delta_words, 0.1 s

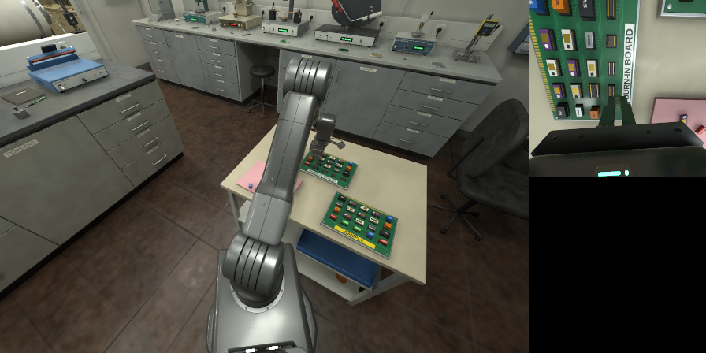R 255 668 689, -1 100 0, -45 -1 -90, 11. Base. Camera 737, 0 75 66, 100 0 0

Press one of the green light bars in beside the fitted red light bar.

R right 10 down 4 away 8 cw 5 close 11 B500500500
